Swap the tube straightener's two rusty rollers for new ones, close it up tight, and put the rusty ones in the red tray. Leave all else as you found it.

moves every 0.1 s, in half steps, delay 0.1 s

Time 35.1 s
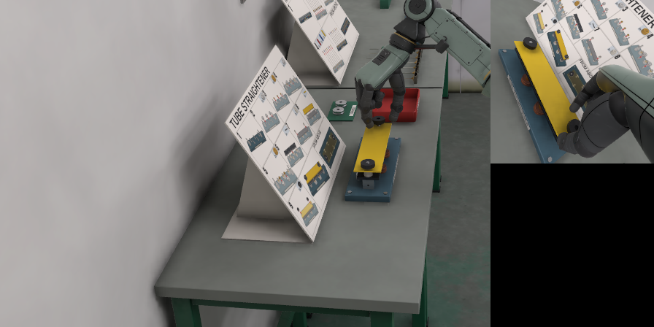C527 R558701685500600500406500465025t519526649i520587650m508553589r487548580e635677639

R512498543
R557498512t499506500
R565498470
R540498446t500501500
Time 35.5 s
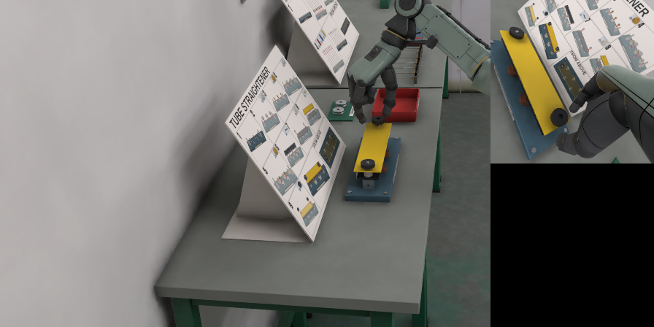C527 R561701692500600500406500465025t519526649i520588650m508553589r487548580e636676642

R486502458
R441502489t500499500i500495500
R435502530i500499500
R457502553
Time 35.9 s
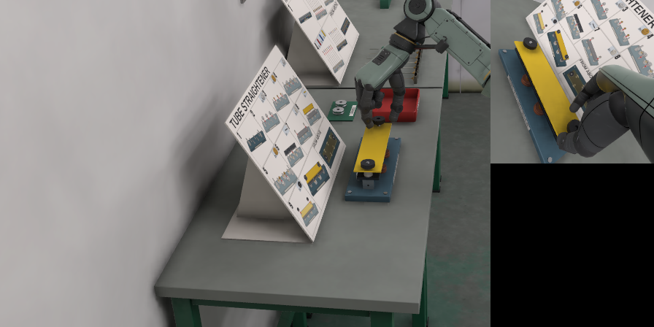C527 R556702686500600500406500465027t521523649i520587650m508553589r487548580e633676642

R498498537t497507499
R532500506t499508499
R533500486t500502500
R516498479t500502500i500498500
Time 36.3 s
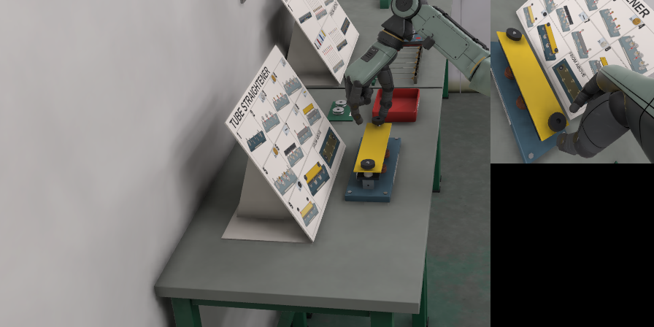C527 R557702692500600500406500465024t519526649i520587650m508553589r487548580e634676643

R505500487t500504500i500494500
R498504496t500508500i500491500
Rt500510500i500495500
Rt500504500i500494500
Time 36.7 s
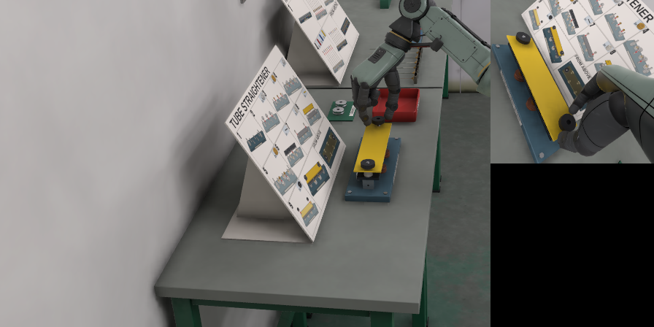C527 R558702689500600500406500465016t519531649i520580650m508553589r487548580e634676642

Rt500501499i500498499
Rt501504498i501494498m500500498r500500498
Rt501509497i501491497m500499496r500500496
R500500500t502512497i502490497
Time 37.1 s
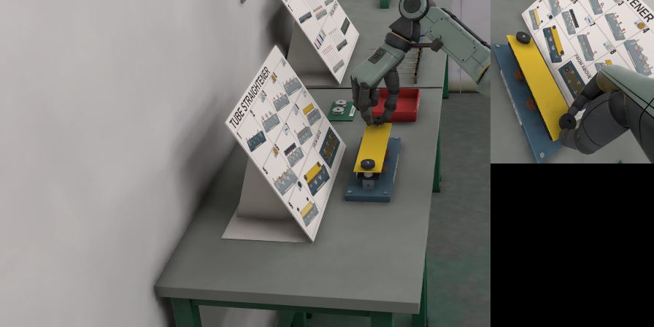C527 R558702689500600500406500465013t519533648i521576649m508553588r487548579e634676642

Ri501491498m500500496r500500496
Rm500500496r500500497
Rm500500496r500500497
Rm500500496r500501497
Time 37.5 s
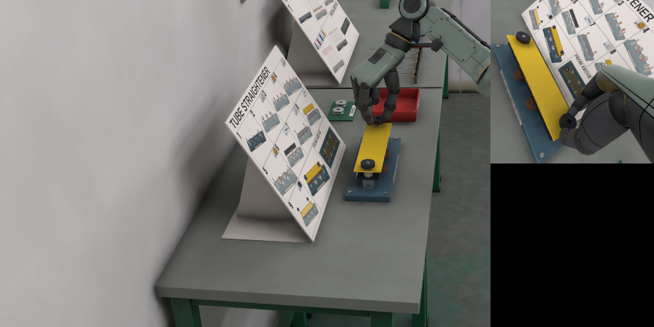C527 R558702689500600500406500465011t519534648i521576649m508552583r487548574e634676642

Rm500500496r500501497
hold
Rm500500497r500501497
hold
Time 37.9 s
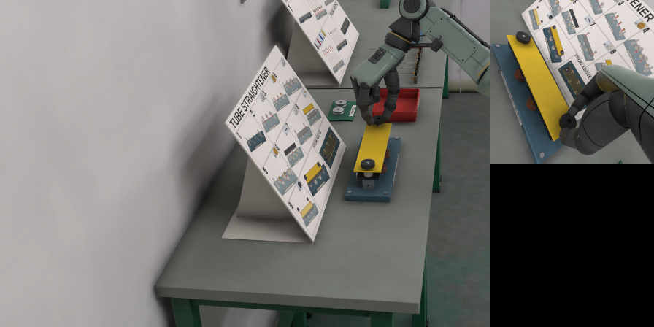C527 R558702689500600500406500465011t519534648i521576649m508552579r487549570e634676642

Rm500501498r500501498
hold
R501488497m500502498r500502499
R501470497
